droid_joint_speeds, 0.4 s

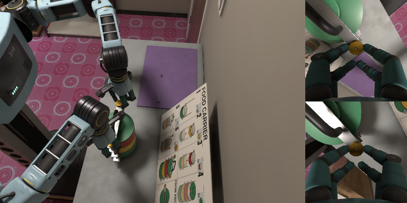R joints 85 49 -78 111 -90 99 -76, 439 -171 196, 0 0 -100, 75 -66 0, 25, tips 18 -20 131, 19 21 131, -19 11 129, -19 -11 129. L joints 99 19 -93 90 -82 89 -151, 463 17 197, 0 0 -100, -74 67 0, 24, tips 19 20 131, 19 -21 131, -19 -8 127, -19 8 128. Torso joints 690. Base. Camera 617 -453 916, -5 55 -83, 100 9 0

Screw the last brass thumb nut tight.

[0.11, -0.05, -0.09, -0.16, 0.03, -0.01, -2.04, 0.72, 0.000, -0.005, 0.000, 0.000, 0.002, 0.000, 0.000, 0.019, 0.003, 0.000, -0.018, 0.003, 0.09, 0.07, -0.05, 0.18, 0.06, -0.04, 2.05, 0.74, 0.000, 0.003, 0.000, 0.000, -0.003, 0.000, 0.000, -0.023, 0.006, 0.000, 0.022, 0.006, -0.008, 0.000, 0.000, 0.000]
